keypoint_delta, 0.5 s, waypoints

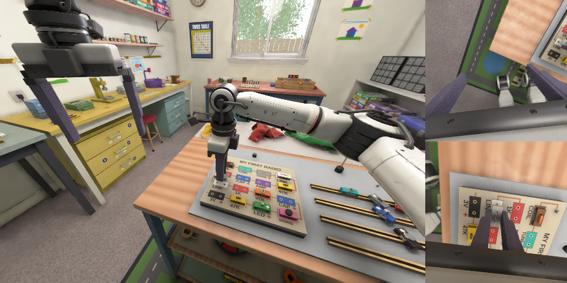R 29 351 350, 0 100 0, 33 0 95, 19. L -236 153 284, 0 100 0, 97 0 22, 128. Base. Camera 430, 0 53 85, 100 0 0

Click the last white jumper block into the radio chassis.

R500520500506499518494499482 B500500500
